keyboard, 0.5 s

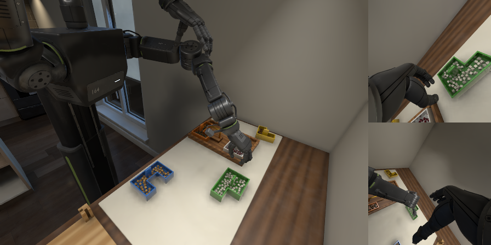R 22 81 500, 0 100 0, 95 0 -32, 81, tips 13 -10 103, 18 89 104, 3 90 105, -11 90 102, -24 88 86. L 214 436 440, 8 99 13, -78 -2 63, 24, tips 12 -21 104, 20 -57 106, 5 -58 105, -8 -33 55, -18 -33 50. Base. Camera 534, 2 54 84, 100 -4 0

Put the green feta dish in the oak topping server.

R> a1 s1 L> a13 f11 s35 i4 l4
